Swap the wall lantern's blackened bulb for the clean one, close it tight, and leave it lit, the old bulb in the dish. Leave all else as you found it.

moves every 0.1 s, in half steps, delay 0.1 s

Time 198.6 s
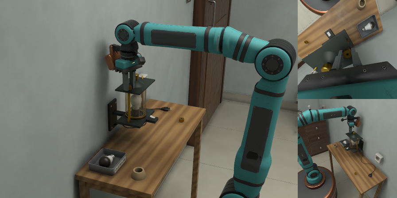C525 R485661629500600500429500430025

R502498501502642501500
R501498503502642501500
R501498502502642501500
R502498502500640500500
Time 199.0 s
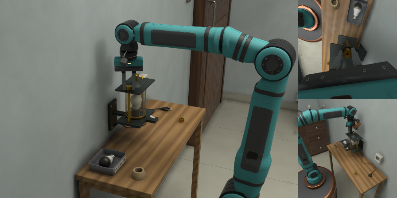C525 R484661629500600500400500504025

R502498502500640500500
R503498501500640500500
R504498502500642500500
R504498502500642500500
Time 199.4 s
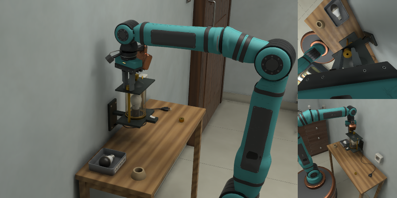C525 R484661629500600500434500575025

R503498502500642500500
R504498502500638500500
R504498501500604500500
R504498500500560500500
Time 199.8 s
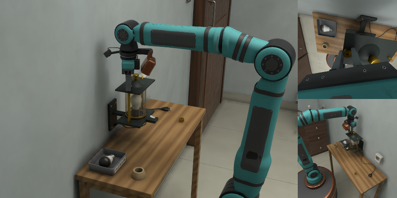C525 R484661629500600500508500600025

hold
hold
hold
hold
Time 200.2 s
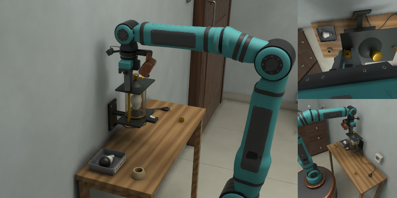C525 R484661630500600500525500597025

R504498501500454500510
R504498501500408500500
R504498499500370500500
R502498498502358500500
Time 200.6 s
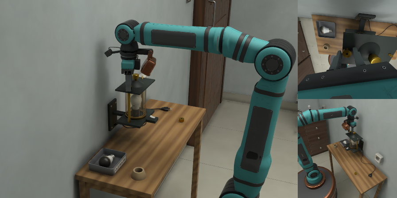C525 R484661630500600500496500600035

R500498498502356500500
R503498499502356501500
R503498499500358500500
R503498500500358500500
